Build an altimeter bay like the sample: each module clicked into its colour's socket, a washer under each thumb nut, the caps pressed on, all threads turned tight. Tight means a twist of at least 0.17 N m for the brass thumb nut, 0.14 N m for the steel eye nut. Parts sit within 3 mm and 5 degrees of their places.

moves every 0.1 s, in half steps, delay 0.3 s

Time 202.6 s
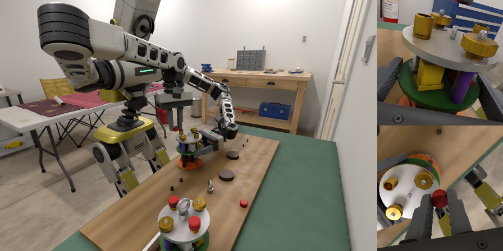C521 R490565410500600499408499460020e449491356 L497585409417509445444499583094e541554507

hold
hold
R500502500
hold
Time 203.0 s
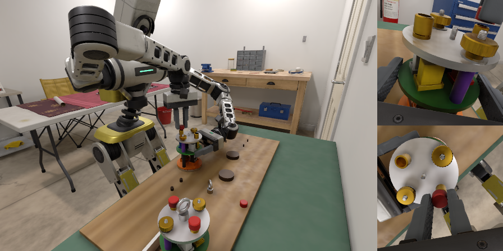C521 R492567415500600500408500460020e453492358 L497585409417509445444499583094e541554507

R499502498
R497504499
R497508499
R500508500
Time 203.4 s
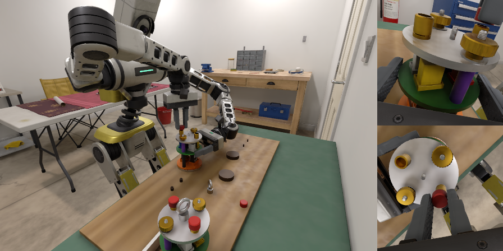C521 R492567415500600500408500460020e453492358 L497585409417509445444499583094e541554507

R500508500
R500506500
hold
hold
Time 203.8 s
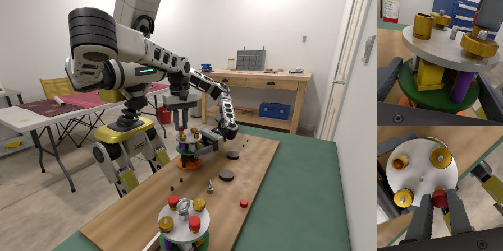C521 R492568415500600500408500460020e453493358 L497585409417509445444499583094e541554507

hold
R500508500
R500514500
R500518500
R500522500e505506502
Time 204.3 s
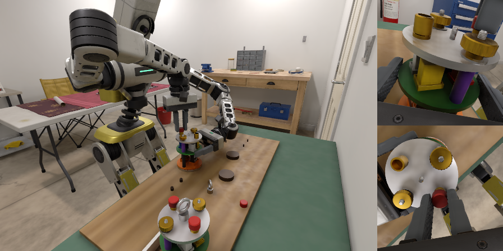C521 R492569415500600500408500460020e453493358 L497585409417509445444499583094e541554507

R500524500e505506502
Re504506500
R501522497501500502500
hold
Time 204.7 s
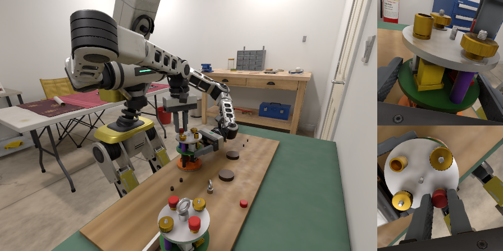C521 R492570415501600499408500460020e453493358 L497585409417509445444500583094e541554507

hold
R502508499
R502498499
R500496500
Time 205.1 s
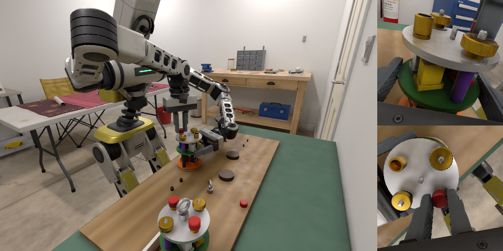C521 R492570415500600500408500460020e453493358 L497585409417509445444500583094e541554507

hold
hold
R500500500
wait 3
R500500500500500500511
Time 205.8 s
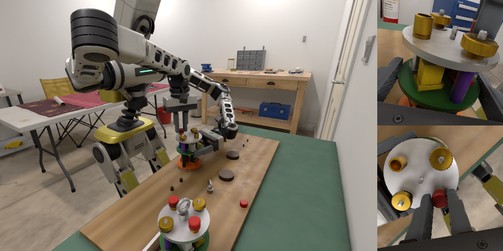C521 R492570415500600500408500460020e453493358 L497585409417509445444499583094e541554507

hold
hold
hold
R500490500
R502466499
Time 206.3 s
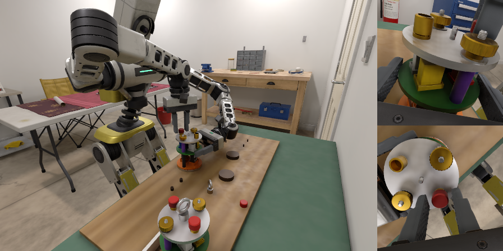C521 R492570415500600500408500460031e453493358 L497585409417509445444499583094e541554507

R511454486
R530464460
R549486435
R558512422500498500500
R563530417
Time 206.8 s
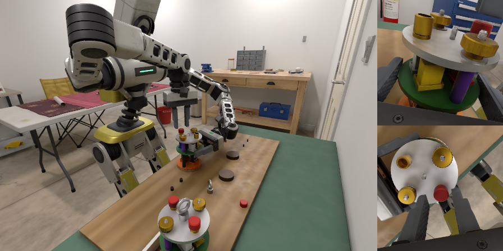C521 R493564414500600500408500460031e451491358 L497585409417509445444499583094e541554507

R565536417500498500500
R565536417500498500500
R564536415
R565536417499498498500
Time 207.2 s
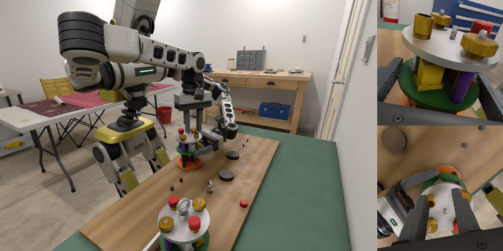C521 R506566397500600500409500459031e450497354 L497585409417509445444499583094e541554507

R567536418
R566536418497498499500
R564542419
R560552425499498498500
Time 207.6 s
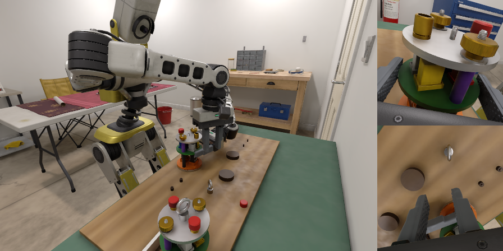C521 R518573381499600501409500458031e453503354 L497585409417509445444499583094e541554507

R551566439
R537572456
R522564476
R511546490
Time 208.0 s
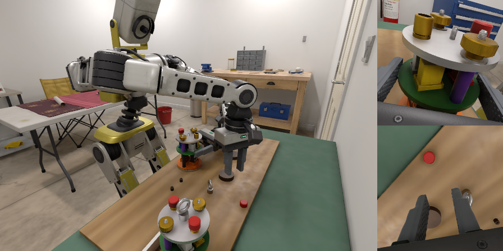C521 R531582364499600500410499457031e461512359 L497585409417509445444499583094e541554507

R504524500
hold
R501500502
hold
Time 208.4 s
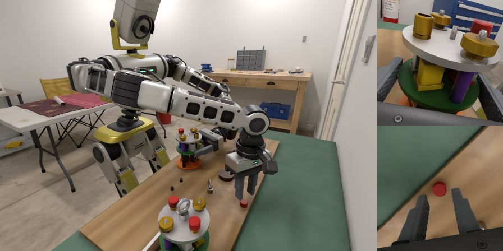C521 R536595357500600500410500457031e467522364 L497585409417509445444499583094e541554507

R500504500500500500504
R499518503
R500530504
R499532503
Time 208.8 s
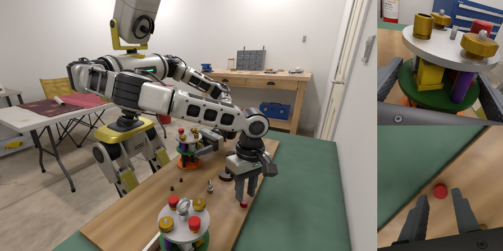C521 R537596357500600500410500457031e467523364 L497585409417509445444499583094e541554507

R498524501
R500514500
hold
hold
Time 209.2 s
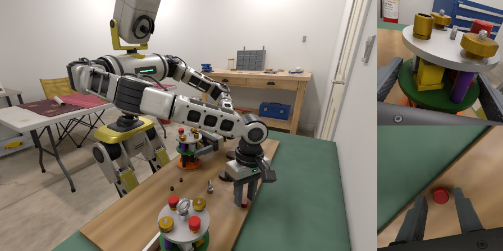C521 R536601358500600500410500457035e468525365 L497585409417509445444499583094e541554507

hold
R500498500500500500465
hold
hold
hold
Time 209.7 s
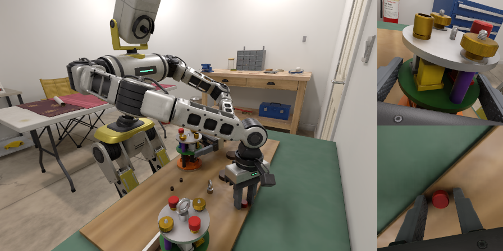C521 R536603358500600500410500457035e468526366 L497585409417509445444499583094e541554507

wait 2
R497474504
R493448510
R480430532e473440471 Le500502500
R463428557500500500500
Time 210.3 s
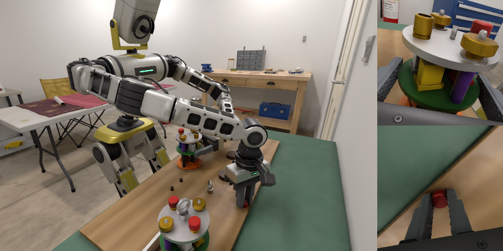C521 R537602358500600500410500457020e468526366 L497585409417509445444499583094e541554507

R451430578
R445438585
R442442589
R443442591
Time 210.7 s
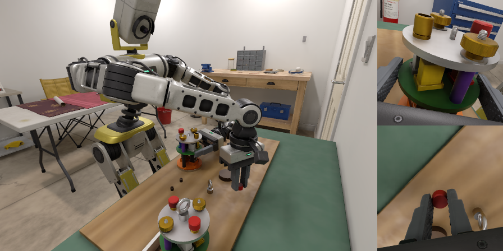C521 R532589364501600499410500456020e463515360 L497585409417509445444499583094e541554507

R443442591
R443444591
R444446588
R447452585
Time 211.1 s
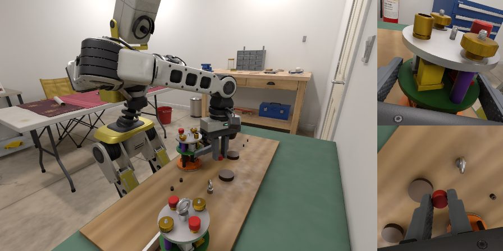C521 R521576383501600499410500456020e455504356 L497585409417509445444499583094e541554507

R460480565e504474514
R475510541
R489516519
R497508508
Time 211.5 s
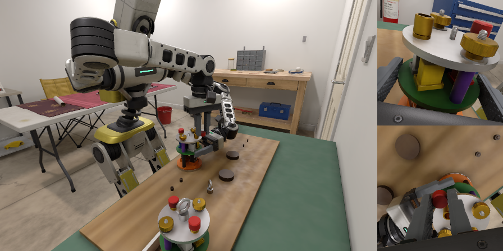C521 R509565401501600499410500457020e453496357 L497585409417509445444499583094e541554507

hold
R500500500
hold
hold
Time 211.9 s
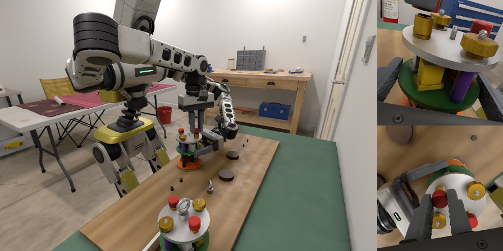C521 R505567407500600500410500457020e454495359 L497585409417509445444499583094e541554507

R500502500
R499504498
R499508498
R500508500
R500508500
R500506500
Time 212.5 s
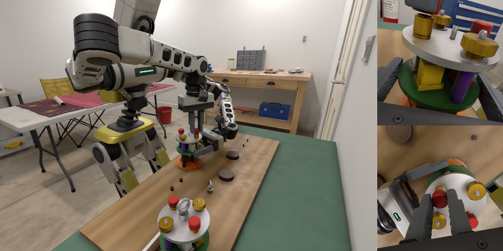C521 R505567406500600500410500457020e454495358 L497585409417509445444499583094e541554507

hold
hold
hold
R500508500
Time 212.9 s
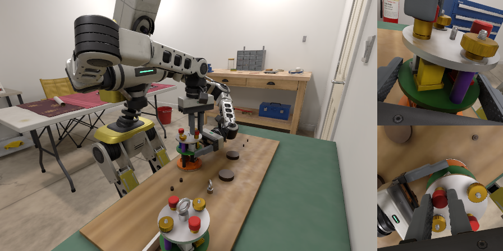C521 R505569406500600500410500456020e455496358 L497585409417509445444499583094e541554507

R500516500
R500520500
R500522500
hold
R499522498
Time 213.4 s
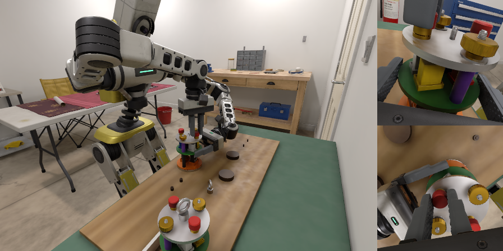C521 R505570406500600500410500457020e455496358 L497585409417509445444499583094e541554507

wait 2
R499508498 L500498500
R499498498
R499494498
hold
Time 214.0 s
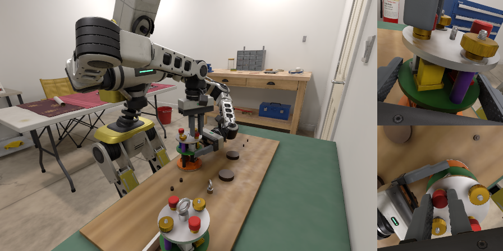C521 R505570407501600500410500456020e455496358 L497585409417509445444499583094e541554507

hold
hold
R500500500
hold
hold
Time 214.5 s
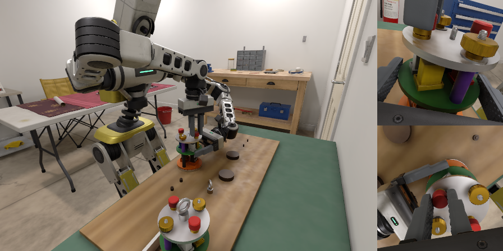C521 R505570406500600500410500457020e455496358 L497585409417509445444500583094e541554507

hold
R500500500
hold
hold
hold
R500500500500500500511
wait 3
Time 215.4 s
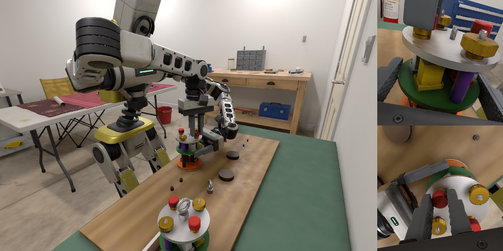C521 R505570406500600500410500457020e455496358 L497585409417509445444499583094e541554507

R498494501
R500474500
R503458492500502500500
R510468464500510500500
R515494438500516500500
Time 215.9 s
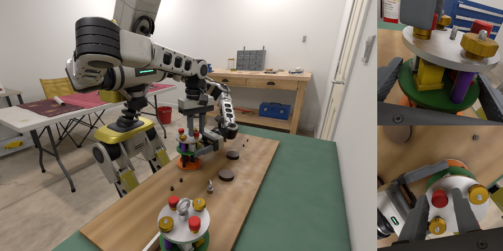C521 R505568406500600500410500457031e454496358 L497585409417509445444499583094e541554507

R520526420500520500500
R522548415500522500500
R521558413500524500500
R520560415500522500500
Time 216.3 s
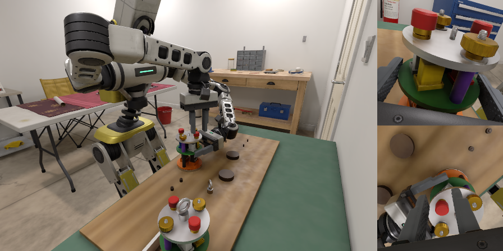C521 R508565397500600500407500464031e451495356 L497585409417509445444499583094e541554507

R519560423498520501500
R516560435497518499500
R512554459499512498500
R506542480
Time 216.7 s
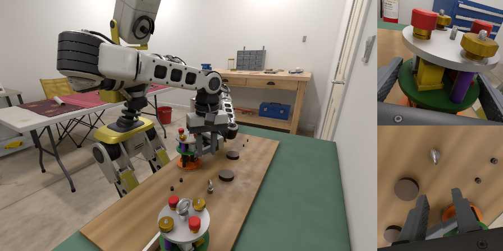C521 R512577379500600501402500480031e448502352 L497585409417509445444499583094e541554507

R504522494
hold
R500500500
hold
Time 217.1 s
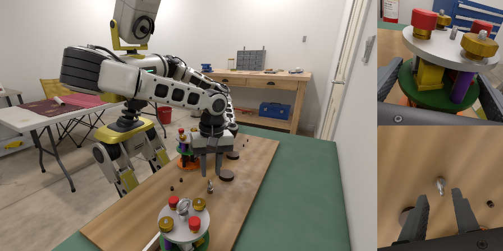C521 R514587371500600500401500487031e449509351 L497585409417509445444499583094e541554507

R498502501500500500489
R497516504500492500500
R498532505500484500500
R498546505500486500500
R499546503e511518504
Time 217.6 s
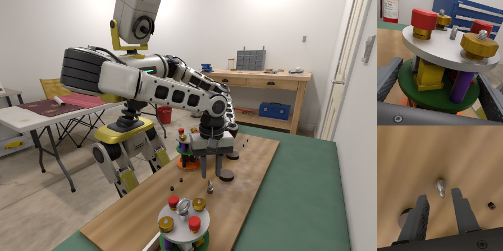C521 R514588371500600500401500486031e449510351 L497585409417509445444499583094e541554507

R500528500
R500508500
hold
hold
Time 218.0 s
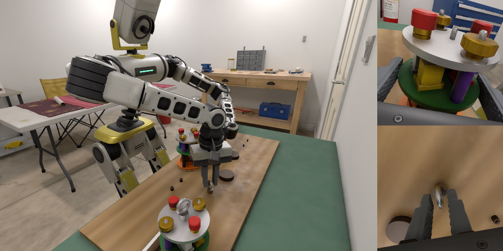C521 R514597372500600500402500479020e451514352 L497585409417509445444499583094e541554507

hold
hold
R500500500500500500480
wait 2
R500500500
